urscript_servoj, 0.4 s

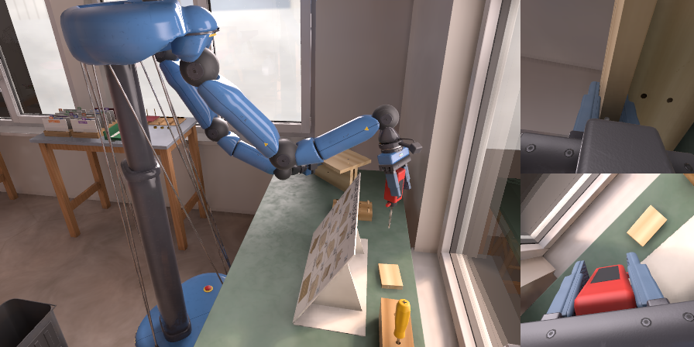R joints 31 34 83 -13 -103 -142, 558 -563 1052, 10 -31 -95, -96 -27 -1, 46. L joints -39 22 42 -115 -50 35, 645 -39 933, 100 9 0, 0 0 -100, 19. Torso joints 765. Base. Camera -235 -1308 1648, 36 81 -46, 90 -43 -6
servoj([0.5473, 0.5991, 1.4521, -0.2229, -1.7929, -2.4698]) # right
rq_move(130) # right
servoj([-0.6759, 0.3835, 0.7300, -2.0014, -0.8704, 0.6177]) # left
rq_move(202) # left
set_torso([0.765])
set_base([0.000, 0.000, 0.0000])

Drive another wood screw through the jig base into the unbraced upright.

servoj([0.3778, 0.5202, 1.5993, -0.1893, -1.8328, -2.6084]) # right
rq_move(156) # right
servoj([-0.6747, 0.3841, 0.7250, -2.0125, -0.8753, 0.6206]) # left
rq_move(255) # left
set_base([0.000, 0.000, 0.0001])
